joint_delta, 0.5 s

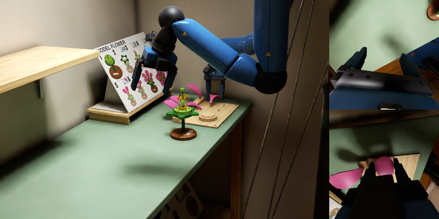R joints 30 15 65 1 -80 55, 461 -430 40, 0 2 -100, -100 -9 0, 53. L joints 9 -9 135 0 -106 125, 413 266 278, 34 5 -94, -68 -68 -28, 94. Torso joints 839. Base. Camera -217 1380 665, 44 -83 -34, -89 -45 -4

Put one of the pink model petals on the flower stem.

R375364812503458431490 L499500500500500501500 B500500500
